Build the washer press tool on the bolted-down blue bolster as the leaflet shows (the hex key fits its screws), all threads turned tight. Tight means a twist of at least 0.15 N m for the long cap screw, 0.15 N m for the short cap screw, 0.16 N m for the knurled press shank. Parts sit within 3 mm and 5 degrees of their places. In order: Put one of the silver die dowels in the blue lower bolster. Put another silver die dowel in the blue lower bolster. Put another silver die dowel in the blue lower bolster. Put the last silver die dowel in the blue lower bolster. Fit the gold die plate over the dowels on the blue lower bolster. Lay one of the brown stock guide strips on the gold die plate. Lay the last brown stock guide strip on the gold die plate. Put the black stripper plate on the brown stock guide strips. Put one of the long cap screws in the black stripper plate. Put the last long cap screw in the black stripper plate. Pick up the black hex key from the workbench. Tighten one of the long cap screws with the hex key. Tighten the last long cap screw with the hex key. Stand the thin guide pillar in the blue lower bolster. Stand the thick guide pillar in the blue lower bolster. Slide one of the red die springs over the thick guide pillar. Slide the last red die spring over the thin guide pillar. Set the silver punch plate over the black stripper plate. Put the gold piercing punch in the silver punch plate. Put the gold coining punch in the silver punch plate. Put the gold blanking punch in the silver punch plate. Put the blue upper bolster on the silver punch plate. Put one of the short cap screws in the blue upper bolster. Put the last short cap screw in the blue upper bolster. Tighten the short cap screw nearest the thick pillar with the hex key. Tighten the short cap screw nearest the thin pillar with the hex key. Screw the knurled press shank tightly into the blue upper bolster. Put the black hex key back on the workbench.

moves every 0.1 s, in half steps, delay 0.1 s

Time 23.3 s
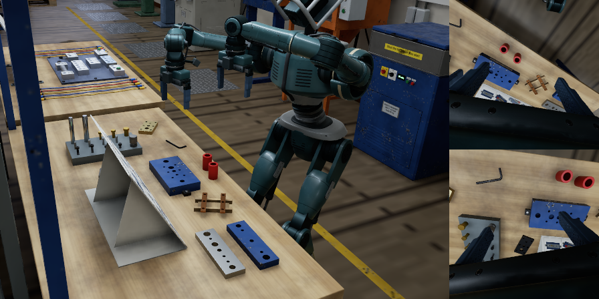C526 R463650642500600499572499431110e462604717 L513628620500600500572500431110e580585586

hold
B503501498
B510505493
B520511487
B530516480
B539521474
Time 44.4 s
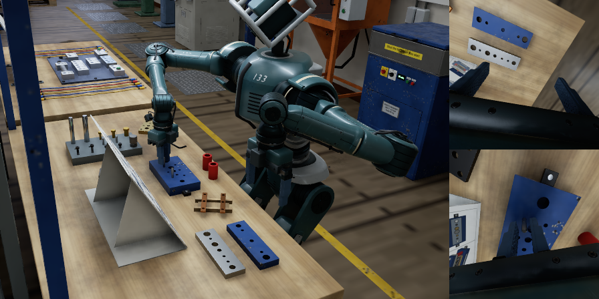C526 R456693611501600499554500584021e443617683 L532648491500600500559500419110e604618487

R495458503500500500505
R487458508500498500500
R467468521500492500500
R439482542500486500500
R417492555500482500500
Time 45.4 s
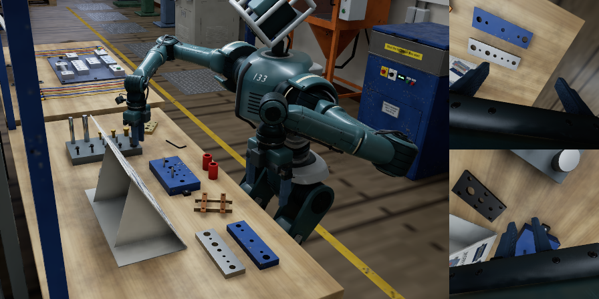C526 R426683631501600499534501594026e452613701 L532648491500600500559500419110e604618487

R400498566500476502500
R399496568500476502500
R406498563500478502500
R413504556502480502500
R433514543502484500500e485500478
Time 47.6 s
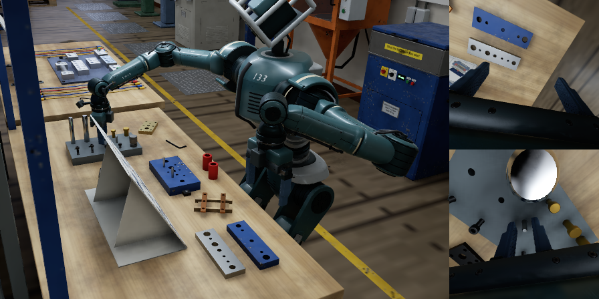C526 R392696653500600500508500600026e449618697 L532648491500600500559500419110e604618487

hold
hold
hold
hold
hold
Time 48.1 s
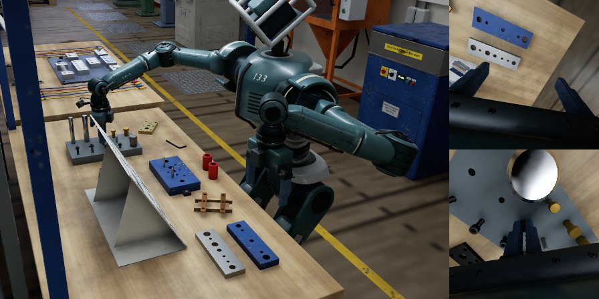C526 R392696653500600500508500600007e449618697 L532648491500600500559500419110e604618487

hold
R500480500
R500458500
R505434497
R512424488
R529424466
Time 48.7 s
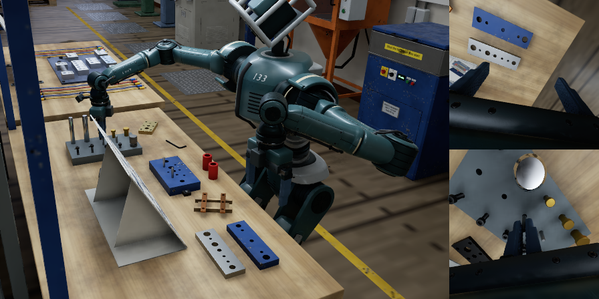C526 R393686653500600500508500600007e450615699 L532648491500600500559500419110e604618487

R549436440
R566462421500498500500e495476489
R574488410e489482478
R582504409e486492474
R587510412
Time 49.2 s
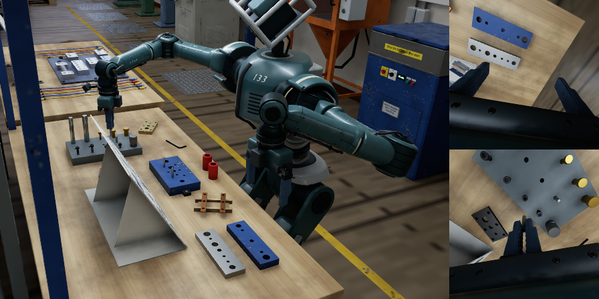C526 R408675634499600500507500600007e449610696 L532648491500600500559500419110e603618487

R593514418
R596516425
R601514430
R604512436
R609512443498498498500
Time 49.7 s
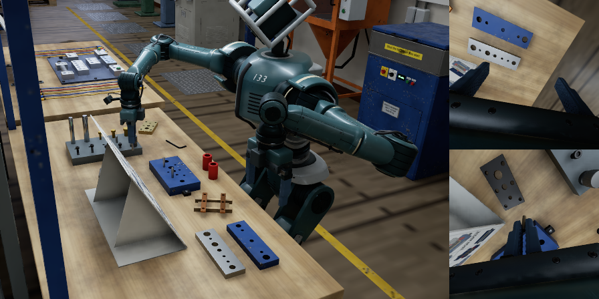C526 R433678614500600500507500600007e444610686 L532648491500600500559500419110e603618487

R613514447e483496447
R612514451
R611512455500500500500
R607514461
R596520467
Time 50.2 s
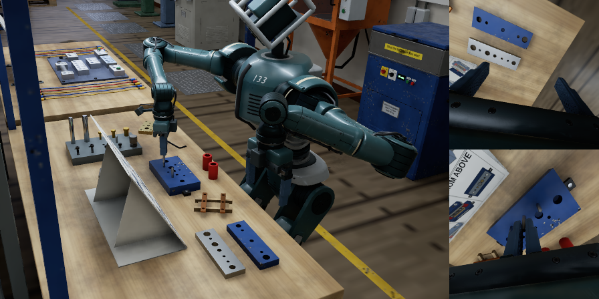C526 R463682601500600499506501600007e440610669 L532648491500600500559500419110e603619487

R566526479
R534530491
R510520497
R502508500500498500500
R500500500
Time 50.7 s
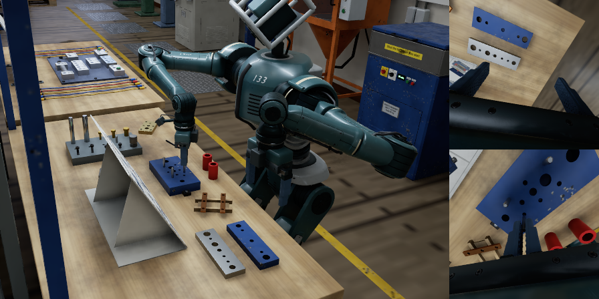C526 R475687597501600499506501600007e439614661 L532648491500600500559500419110e603619487

R500500500
hold
R498504500
R500508500
R500516500
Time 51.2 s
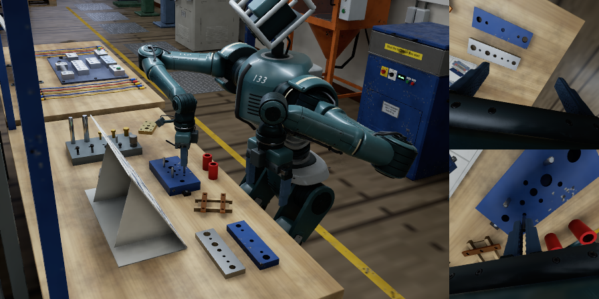C526 R475688597501600499505501600007e439614661 L532648491500600500559500419110e603619487

R500520500
R500522500
R500520500
R500512500
hold
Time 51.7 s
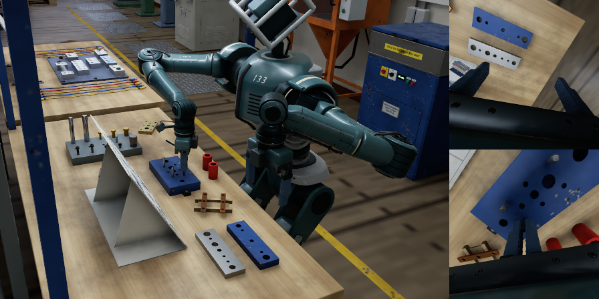C526 R475693597501600499505501600007e439617660 L532648491500600500559500419110e603619487

R500504500
hold
R500504500500500500514
hold
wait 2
R500496500
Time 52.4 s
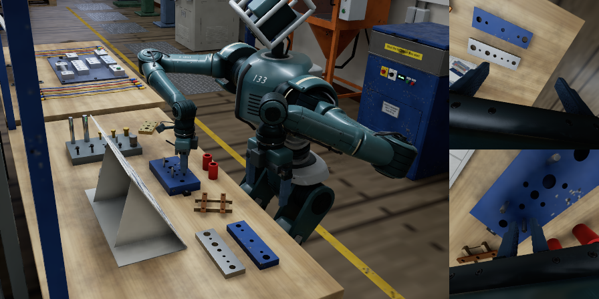C526 R475693597501600499505501600021e439617660 L532648491500600500559500419110e603619487

R500478500
R498458500500500500505
R489442506e501460522
R472436514
R437452527500502500500
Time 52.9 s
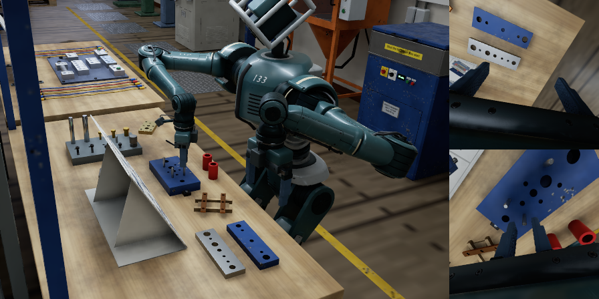C526 R474683598501600499505501600026e439610665 L532648491500600500559500419110e604618487

R407474541
R392490551
R389500557
R392506565
R397506572
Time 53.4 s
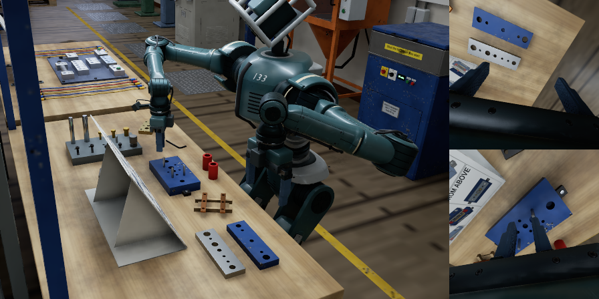C526 R448679610501600499506501600026e444610687 L532648491500600500559500419110e604618487

R402506579e529502563
R405506583500502500500
R411504588
R416506593
R421506598
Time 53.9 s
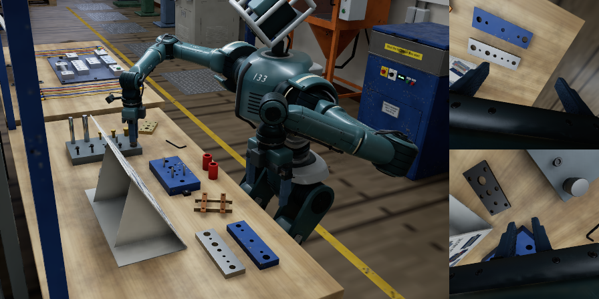C526 R423680632501600499507501600026e452612702 L532648491500600500559500419110e604618487

R427506601
R435508598
R445512589
R463522559
R480528529
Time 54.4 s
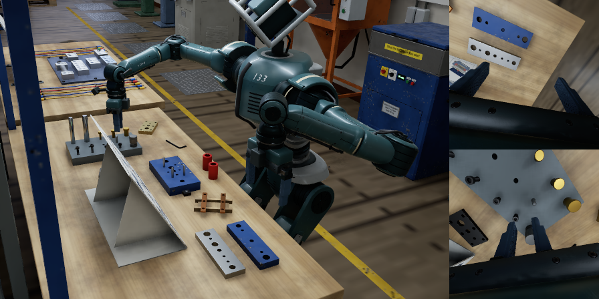C526 R405683657500600499507501600026e458615710 L532648491500600500559500419110e604618487

R492520511502502500500
hold
hold
R500500498
hold
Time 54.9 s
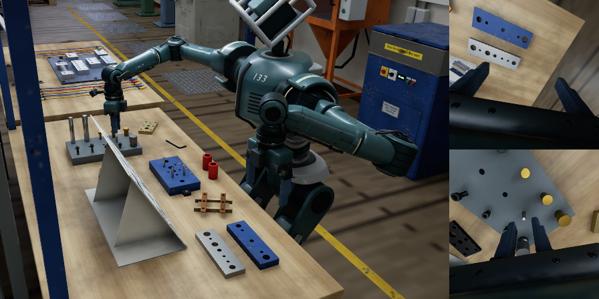C526 R404686659500600500507500600026e458616709 L532648491500600500559500419110e604618487

hold
R500520500e499498496
R498538500500498500500e495502493
R498546500e493508493
R500540500e495510495
R500526500
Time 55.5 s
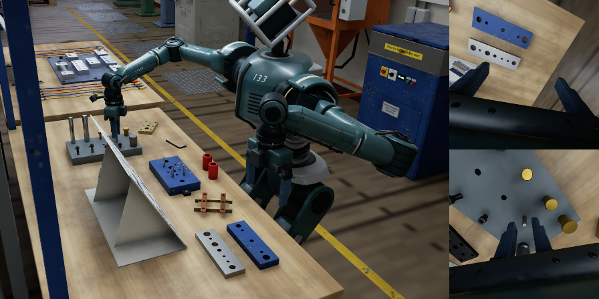C526 R404694659500600500507500600026e456617708 L532648491500600500559500419110e603618487

hold
hold
R500498500500500502474
hold
hold
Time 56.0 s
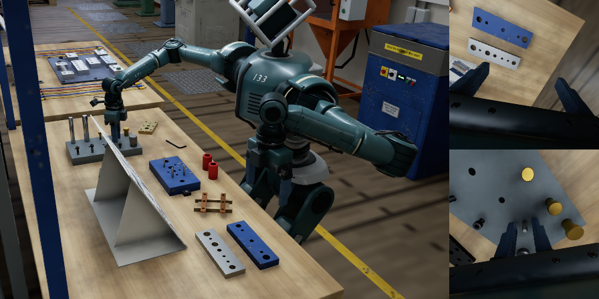C526 R404696659500600500507500600019e456617708 L532648491500600500559500419110e603618487

hold
hold
hold
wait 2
R500480500
R500456498
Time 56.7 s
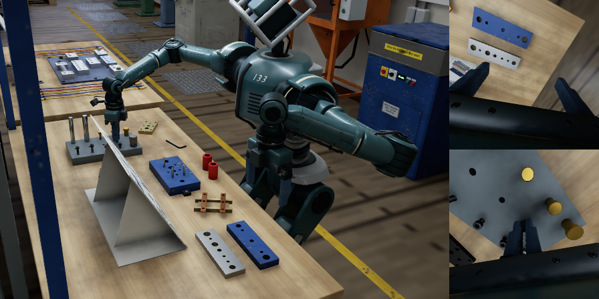C526 R404696659500600500507500600007e457617708 L532648491500600500559500419110e603618487

R503432494
R510420485
R528424460
R546438434500500498500
R561468412e481480475
